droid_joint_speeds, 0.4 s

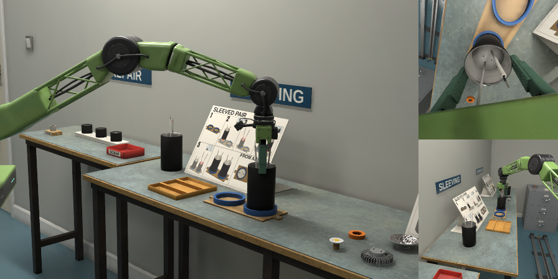R joints 19 55 53 0 72 -7, 1048 -337 156, 0 0 -100, 20 98 0, 89. Torso joints 564. Base. Camera 624 -2126 627, 14 97 -21, 99 -14 1

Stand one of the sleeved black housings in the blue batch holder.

[0.00, 0.01, 0.03, 0.00, -0.04, 0.00, 0.00, 0.000, 0.000, 0.000, 0.000]
